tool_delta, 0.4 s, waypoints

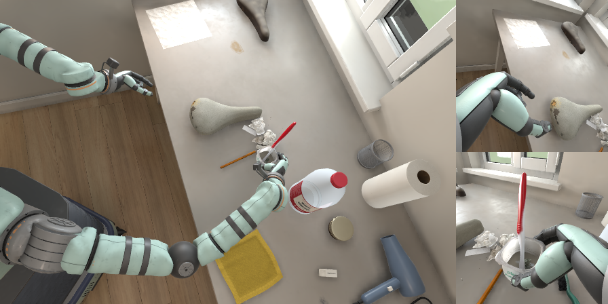R 275 905 312, -28 77 57, 90 0 43, 54, tips 13 7 104, 18 73 105, 4 74 105. L -116 792 479, 89 43 -15, 12 -54 -83, 30, tips 13 -10 104, 13 -68 105, 5 -37 62. Camera 975, 14 93 34, 99 -15 0

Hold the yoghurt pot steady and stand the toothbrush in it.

R519446513509501489485t500505500i500495500m500499500 L500500500500500500499t500500500i500500500m500500500
